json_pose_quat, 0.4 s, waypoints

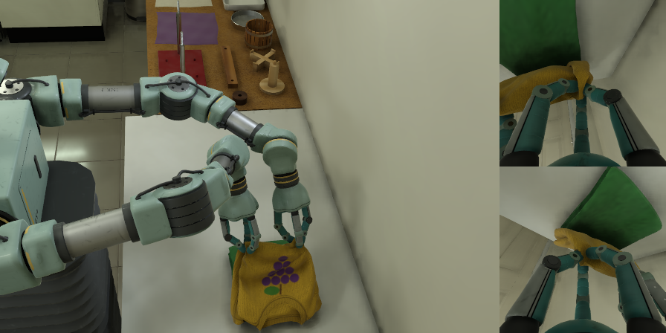R 552 -34 947, 16 -42 -89, 98 18 9, 6, tips 0 -5 146, 13 7 144, -11 7 148. L 685 -27 946, 20 -49 -85, 89 46 -6, 5, tips 0 4 147, 13 -6 144, -10 -9 147. Base. Camera 383 -787 1995, 15 69 -71, 99 -14 6
{"right": {"position": [0.552, -0.034, 0.947], "rotation": [0.202, 0.632, 0.740, -0.111], "gripper": 0.006, "thumb": [0.000, -0.005, 0.146], "index": [0.013, 0.007, 0.144], "middle": [-0.011, 0.007, 0.148]}, "left": {"position": [0.685, -0.027, 0.946], "rotation": [0.219, 0.491, 0.826, -0.168], "gripper": 0.005, "thumb": [0.000, 0.004, 0.147], "index": [0.013, -0.006, 0.144], "middle": [-0.010, -0.009, 0.147]}, "base": [0.000, 0.000, 0.000]}

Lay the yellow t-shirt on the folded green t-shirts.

{"right": {"position": [0.547, 0.009, 0.878], "rotation": [0.211, 0.651, 0.719, -0.121], "gripper": 0.004, "thumb": [0.000, 0.012, 0.136], "index": [-0.004, -0.002, 0.134], "middle": [0.013, -0.007, 0.132]}, "left": {"position": [0.682, 0.016, 0.876], "rotation": [0.256, 0.635, 0.710, -0.162], "gripper": 0.003, "thumb": [0.000, -0.013, 0.136], "index": [-0.004, 0.002, 0.135], "middle": [0.011, 0.006, 0.133]}}
